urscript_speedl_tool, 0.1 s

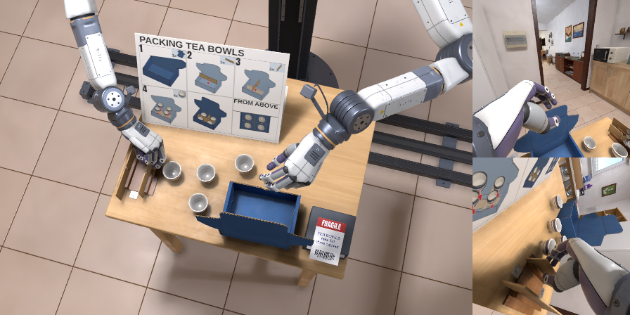R -325 1419 492, -14 85 -51, 97 0 -26, 22, tips 15 28 124, 24 65 125, 6 65 125, -10 40 66, -22 39 59. L 14 1116 356, -67 74 -6, 30 34 89, 21, tips 15 -29 124, 24 -65 125, 6 -65 125, -10 -40 66, -21 -39 60. Base. Camera 1478, -5 94 33, 100 5 0

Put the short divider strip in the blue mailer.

speedl(in_tool([0.000, 0.000, 0.000, 0.00, 0.00, 0.00]), a=5) # right
rq_move(198) # right
set_thumb([0.000, 0.000, 0.000]) # right
set_index([0.000, 0.000, 0.000]) # right
set_middle([0.000, 0.000, 0.000]) # right
set_ring([0.000, 0.000, 0.000]) # right
set_little([0.000, 0.000, 0.000]) # right
speedl(in_tool([0.037, 0.058, -0.064, 0.36, 1.01, 0.10]), a=5) # left
rq_move(199) # left
set_thumb([0.000, 0.000, 0.000]) # left
set_index([0.000, 0.000, 0.000]) # left
set_middle([0.000, 0.000, 0.000]) # left
set_ring([0.000, 0.000, 0.000]) # left
set_little([0.000, 0.000, 0.000]) # left
set_base([0.000, 0.000, 0.00])
